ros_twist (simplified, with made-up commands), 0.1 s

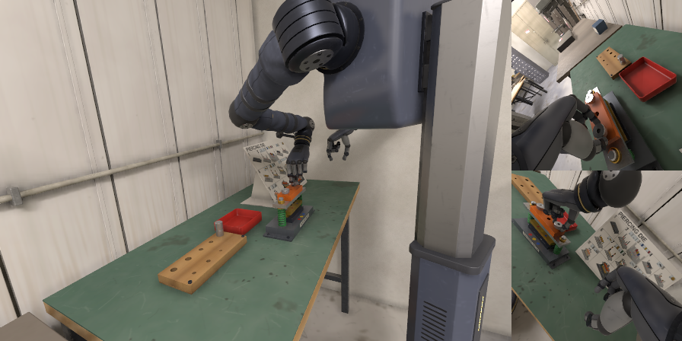R 360 -302 1013, 0 0 -100, 77 64 0, 23, tips 15 20 124, 15 73 126, 7 44 74, -10 41 66, -21 39 59. L 370 -41 965, 1 0 -100, 41 -91 0, 12, tips 16 -27 124, 16 -65 125, 6 -45 63, -10 -43 56, -22 -42 51. Base. Camera -240 598 1206, 78 -59 -21, -62 -78 -8

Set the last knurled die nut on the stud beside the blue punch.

right_twist: {linear: {x: 0.000, y: 0.000, z: 0.000}, angular: {x: 0.00, y: 0.00, z: 0.00}}
right_gripper: {position: 0.023}
right_thumb: {thumb_x: 0.000, thumb_y: 0.000, thumb_z: 0.000}
right_index: {index_x: 0.000, index_y: 0.000, index_z: 0.000}
right_middle: {middle_x: 0.000, middle_y: 0.000, middle_z: 0.000}
right_ring: {ring_x: 0.000, ring_y: 0.000, ring_z: 0.000}
right_little: {little_x: 0.000, little_y: 0.000, little_z: 0.000}
left_twist: {linear: {x: -0.001, y: 0.000, z: -0.004}, angular: {x: 0.00, y: 0.00, z: 0.00}}
left_gripper: {position: 0.000}
left_thumb: {thumb_x: 0.004, thumb_y: 0.086, thumb_z: 0.026}
left_index: {index_x: -0.003, index_y: -0.090, index_z: 0.026}
left_middle: {middle_x: 0.000, middle_y: 0.000, middle_z: 0.000}
left_ring: {ring_x: 0.000, ring_y: 0.000, ring_z: 0.000}
left_little: {little_x: 0.000, little_y: 0.000, little_z: 0.000}
cmd_vel: {linear: {x: 0.000, y: 0.000}, angular: {z: 0.00}}
